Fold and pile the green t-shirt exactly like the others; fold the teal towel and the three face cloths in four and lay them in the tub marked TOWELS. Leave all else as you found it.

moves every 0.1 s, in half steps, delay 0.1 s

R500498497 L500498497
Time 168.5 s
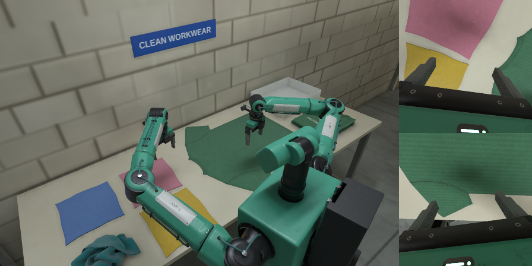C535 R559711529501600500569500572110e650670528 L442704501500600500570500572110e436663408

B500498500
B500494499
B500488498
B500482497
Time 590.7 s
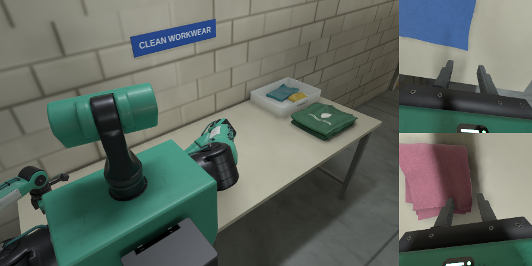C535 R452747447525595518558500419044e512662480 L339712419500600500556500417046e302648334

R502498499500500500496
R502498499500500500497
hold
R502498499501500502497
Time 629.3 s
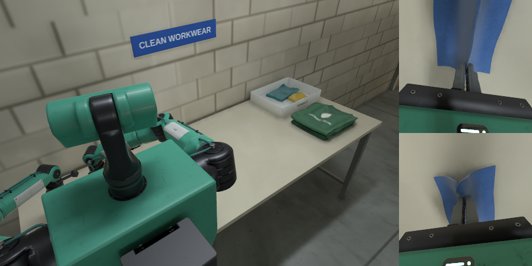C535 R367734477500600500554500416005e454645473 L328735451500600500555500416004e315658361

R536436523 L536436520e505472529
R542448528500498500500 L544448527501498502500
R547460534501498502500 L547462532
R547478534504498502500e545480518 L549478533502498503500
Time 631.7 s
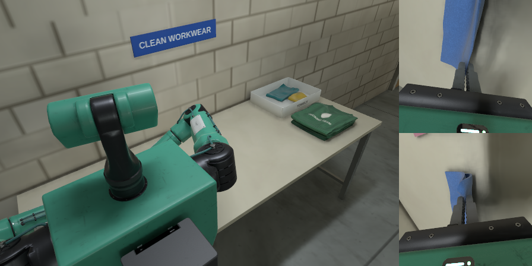C535 R402741467474589536551545426005e487646484 L364741441474589537551545426005e317668356

R520528474513502510500 L519528472513500510500
R518528478513502507500 L517526477513500510500
R514526479513500507500e490526490 L514524482512500509500
R508522478512500509500e458494495 L511522484511500507500
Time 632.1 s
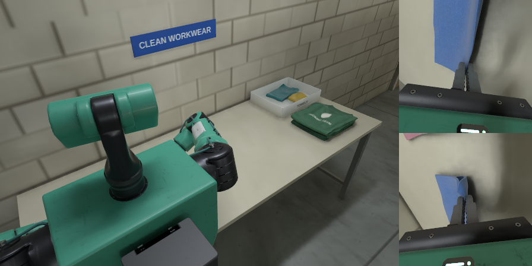C535 R406747462468584545547555431005e489655482 L368747436467583545547555431005e319675352

R508518484508500507500e430460498 L507518487511500507500
R505510494505500504500e444462500 L504512492
hold
hold
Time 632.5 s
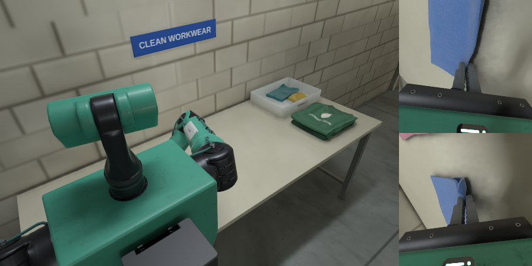C535 R408751459464579550544562435005e479651481 L369752433464579550545562435005e321679351

hold
R502498499
R500498497500500500517 L500498497500500500518
R500496497 L500496497
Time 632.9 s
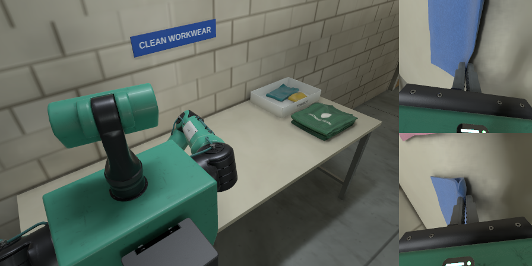C535 R408752459464579550544562435005e478650481 L369752434464579550545562435005e320679351

R502494499 L502494499
R502494499 L502494499
R502494499 L503492498
R502490496 L504490495
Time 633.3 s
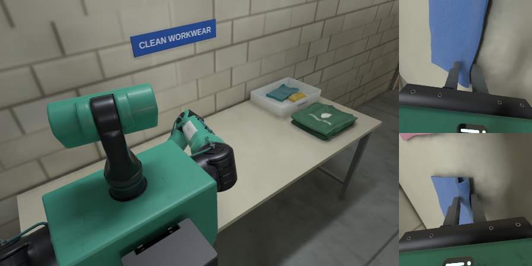C535 R408751459464579550544562435022e479650482 L369751433464579550545561435023e320678351

R505484494 L505484494
R510476487 L509476488
R512472486 L511472484
R507482489 L507482489
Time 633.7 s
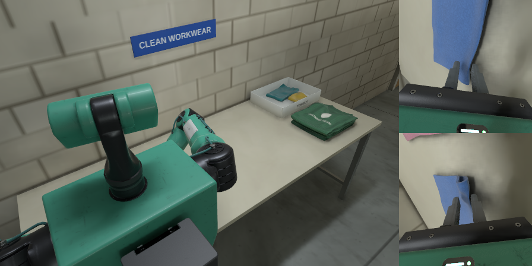C535 R409748458464579550544562435022e479648482 L370748432464579550545561435023e320678350

R502492496
hold
hold
hold
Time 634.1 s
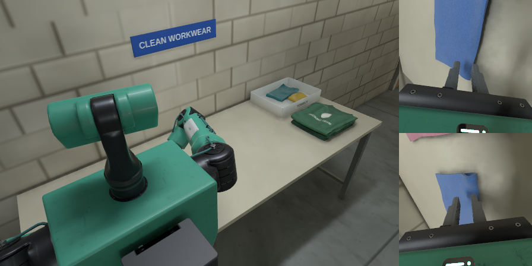C535 R410746457464579550544561435022e480647482 L371746431464579550545561435023e319677350

hold
R500500497 L503498498
hold
R500498497
L500498497
hold
R502498499500500500514 L500498497500500500514
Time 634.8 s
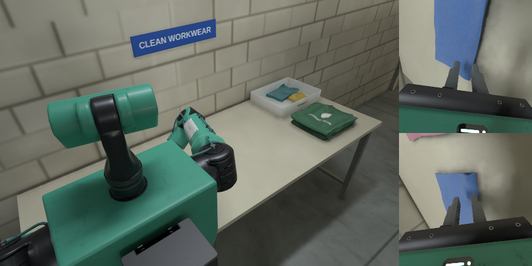C535 R410746457464579550544561435022e480648482 L371746431464579550545561435023e319677350

R504486495 L504484495
R507468492e501476504 L507466492e494484505
R509456488499498498500e502466506 L507456492499498498500e491478507
R510456487498494497500e503460508 L505454496498494497500
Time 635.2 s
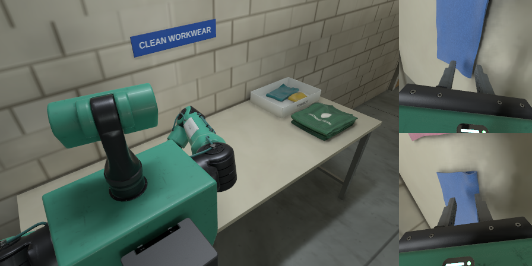C535 R410743456464579550544561435036e480645483 L372742430464579550545561435037e318676350

R509462488497490492500e506462508 L501462504494490492500
R510470490494488489500e506458508 L494470512493486488500
R508478491492484486500e517466509 L491478517492484486500
R508482491491482485500e527478509 L488484520489482486500
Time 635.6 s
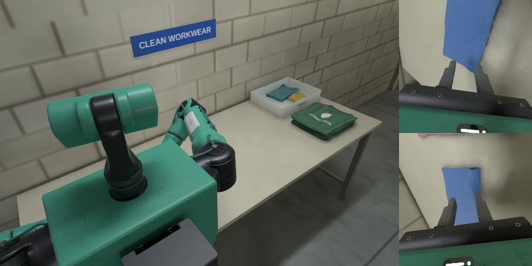C535 R412735453465582545551557436036e481637484 L372734431466583544552556436037e317672352

R509486493488480484500e532490505 L489486521489480486500
R509488495488480484500e536490507 L488486524491480485500
R508488494489478483500e522482506 L487488525489478483500
R508490491488476481500e501468502 L485490527488478481500
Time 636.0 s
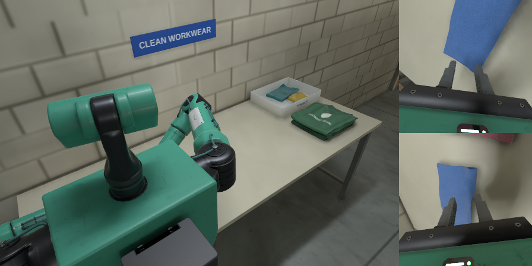C535 R414732452470589533566545440036e488634486 L369732436470589533567545440037e318671355

R507490492488476481500e501470502 L486492528488478481500
R507490492488476481500e506484501 L485492529488476481500
R508492491488474481500e500484500 L488494530488476481500
R507494489488474481500 L490494530489476483500
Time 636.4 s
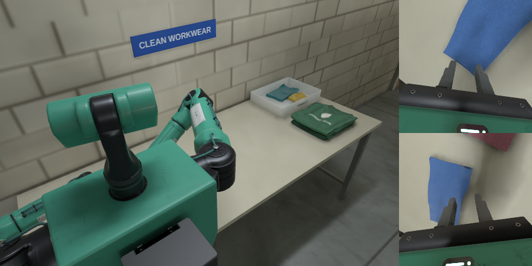C535 R415730451478595520582529450036e489628486 L365730442478596520582529450037e319670359

R504494489488472481500 L495492532489474483500
R502496486489472483500e483484498 L496494534491472485500
R498498484492470483500e488508497 L500496533493470485500
R495500484493470485500e480514498 L503498533493470485500
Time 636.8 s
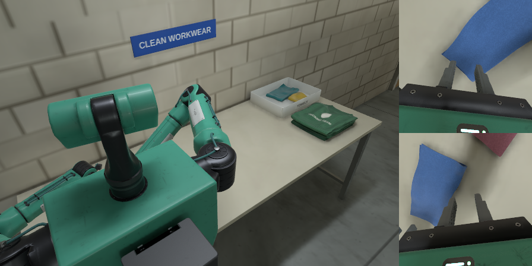C535 R416729449488599508593514466036e486624486 L364729450488599508593514465037e323671364

R492502481493468488500e471506495 L510502533493470488500
R487502477495468491500e465500494 L516502533495468491500
R484506477498470494500e461502492 L519506531498468494500
R482508476499470496500 L522508531498470494500
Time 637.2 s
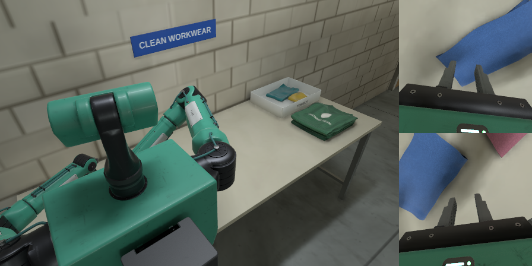C535 R414730445497600502599503488036e481625485 L366730457497600502599503487037e329672371

R479508476498470497500 L525508529499472496500
R479508476499472498500 L526508528499472498500
R479508476500474500500 L528508526500472500500
R480508478500476500500 L527508525501474502500
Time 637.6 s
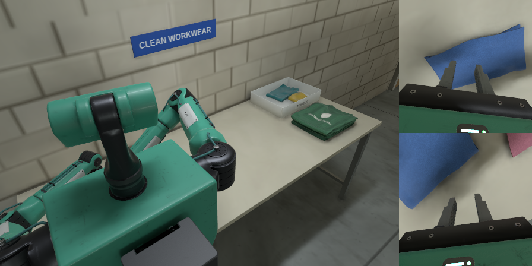C535 R409732441500600500599500510036e473626483 L371732464500600499600500509037e336675377

R480508478500476500500 L524508522501476502500
R480508478500478500500 L526508520500476500500
R481508479500480500500 L525508519500478500500
R482508481500480500500 L522506518503480500500
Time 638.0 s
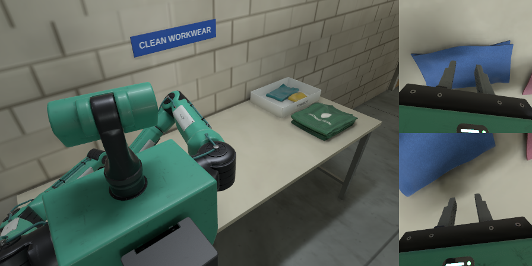C535 R405734436500600500596500528036e466628481 L376734469500600499596500528037e343676382

R485506484501482502500 L521506517503482500500
R486504485501484502500 L518506514500484500500
R491502489500490500500 L513502507500490500500
R498500494500496500500
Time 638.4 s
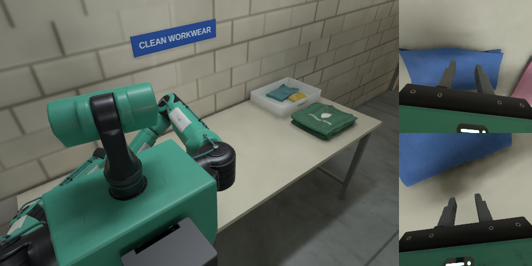C535 R401736433500600500591500541036e462629479 L381736473500600500591500541037e348677386

R500500497 L502498499
hold
hold
B500496500
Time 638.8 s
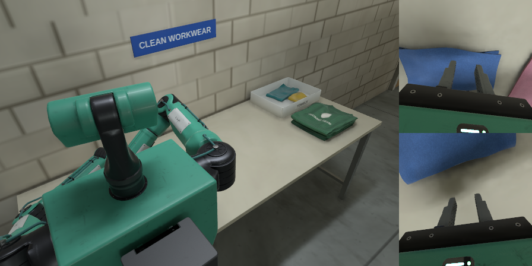C535 R401736433500600500590500543036e461629479 L381736474500600500590500543037e349677386

B500488500
B500477501
B500466502
B501455502
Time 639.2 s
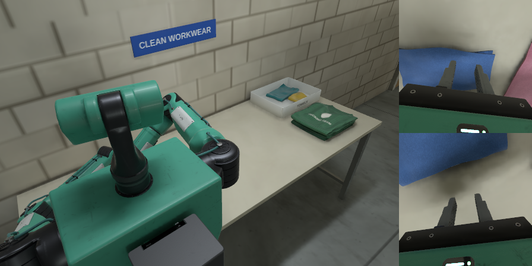C535 R405736436500600500590500543036e465629481 L386736477500600500590500543037e353677389

B501447501
R503498500 B501441502
B501437502
B501433502
